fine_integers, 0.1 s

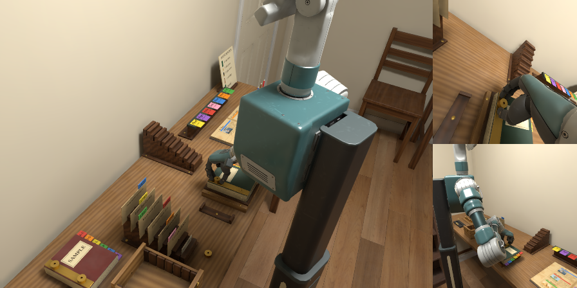R 305 -73 78, 0 0 -100, 99 15 0, 23, tips 13 28 124, 24 64 125, 6 67 125, -10 43 56, -22 42 51. Base. Camera -325 664 955, 53 -60 -60, -70 -71 9
30493,-7329,7807,-20412,-23834,-8,2260,1342,2774,12383,2410,6413,12482,633,6655,12533,-1038,4305,5619,-2191,4177,5082,0,0,0

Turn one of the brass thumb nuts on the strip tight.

30397,-7300,7882,-14400,-27866,-6,2555,1356,2746,12383,2410,6713,12482,633,6855,12533,-1038,4105,5919,-2191,3977,5482,-6,-19,1
